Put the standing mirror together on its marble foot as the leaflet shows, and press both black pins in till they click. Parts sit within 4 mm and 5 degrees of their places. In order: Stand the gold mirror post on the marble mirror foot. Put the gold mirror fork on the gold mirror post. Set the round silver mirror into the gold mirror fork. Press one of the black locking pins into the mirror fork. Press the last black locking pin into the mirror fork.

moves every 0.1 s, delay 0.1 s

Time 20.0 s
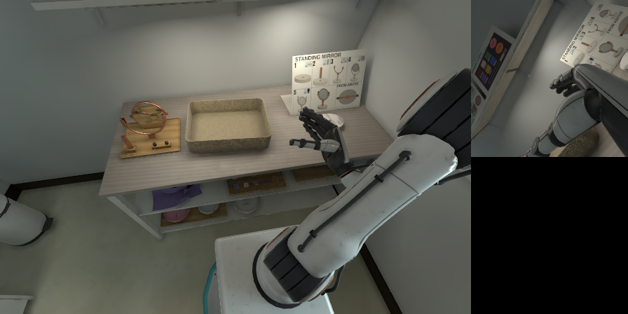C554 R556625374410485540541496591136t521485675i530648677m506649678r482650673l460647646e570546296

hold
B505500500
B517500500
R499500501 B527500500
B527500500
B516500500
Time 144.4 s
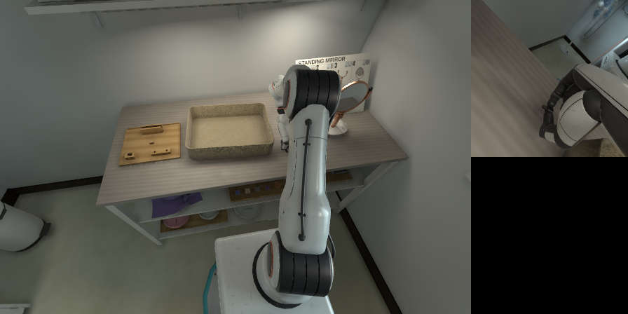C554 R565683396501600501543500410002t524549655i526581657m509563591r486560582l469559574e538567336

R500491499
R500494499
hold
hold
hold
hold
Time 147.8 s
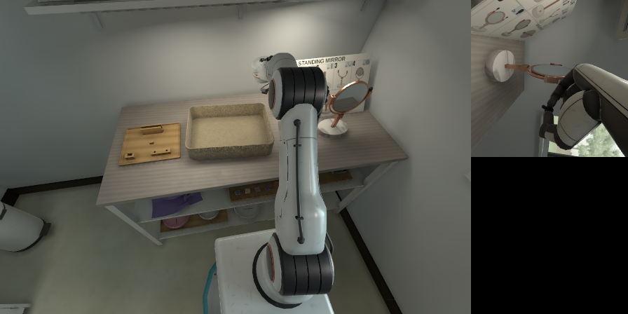C554 R589634412561550438577481561002t524549655i526581657m509563591r486560582l469559574e529564334

R510485509485477487500
R512484510486477487500
R515482511488477486500
R520480512489477486500
R523480513490478487500
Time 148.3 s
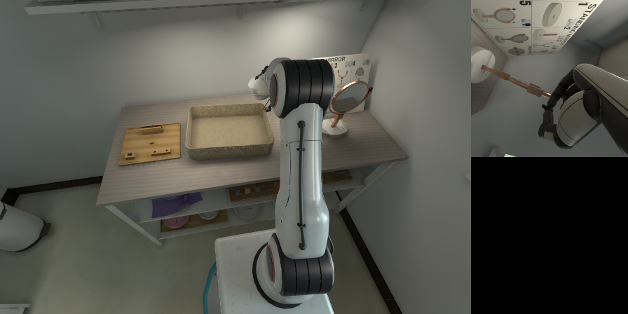C554 R595625419589519458544487589001t525549654i526581657m509563591r486560581l469559574e529557327

R523486512493483490500
R520495510496489494500
R513506507499494498500
R506513503500498500500
R502512499
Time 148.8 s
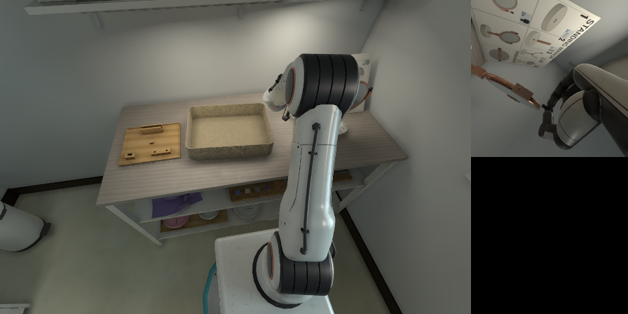C554 R606617427599496486514495599001t525549654i526581657m509563591r486560581l469559574e535553323

R501505499t500503499
hold
hold
R500500498
R500502498498500500500
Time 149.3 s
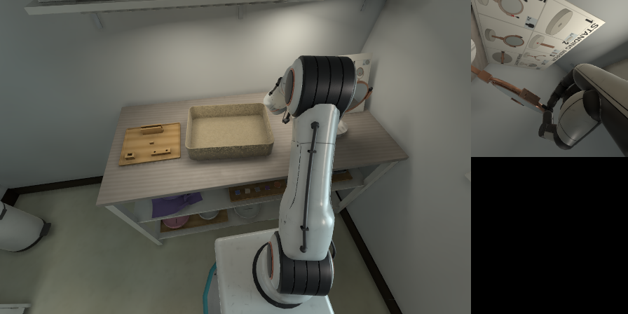C554 R606621428599497487513495599002t525549654i526581657m509563591r486560581l469559574e535555325

R499504499497500500500
R499505500498500500500
R500505499
R500504499
R500503499
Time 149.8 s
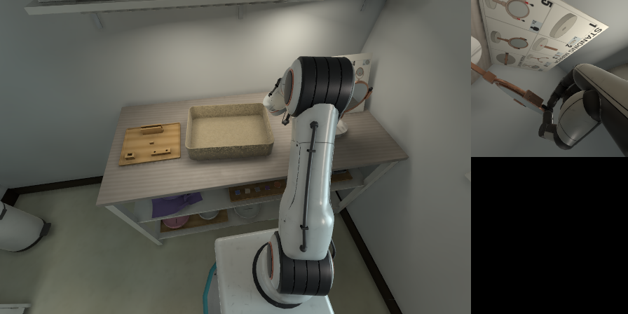C554 R606624428599496487513498599002t525549654i526581657m509563591r486560581l469559574e535555326

R500503499
R500504499
R500503499
Rt500503499i501497499
Rt499502499i500498499m500500501r500500501l501499501
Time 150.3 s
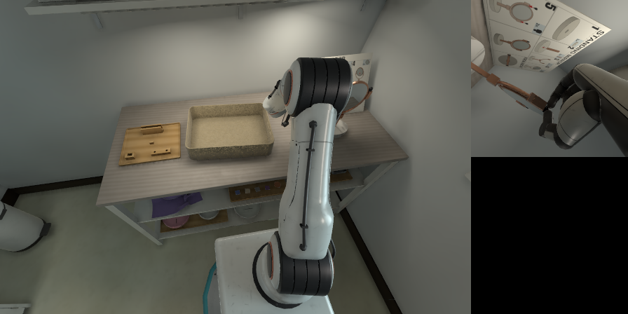C554 R606626428599496487513498599000t525550654i526580656m509563591r486560581l469559574e535556327

Rm500500503r500499502l501499502
Rm500500504r500499503l501499502
Rl501499502
Rt501501500m500500502r500500502
R500499500
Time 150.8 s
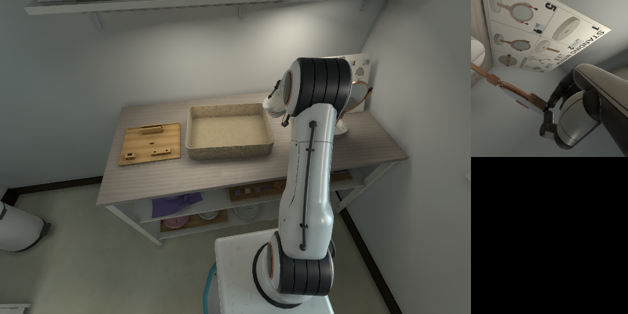C554 R606626428599496487513498599000t524551654i526580656m509563595r486559584l470558577e535556327

R500499501t500501500i500499500r500499500
R500499500500499502500t499500500i500501500m500500499r500500499l500500499
R501499499500499506500t500499500
R502497498501498510500t500500499i500499500
R504496498501497513500t500499500i500501500
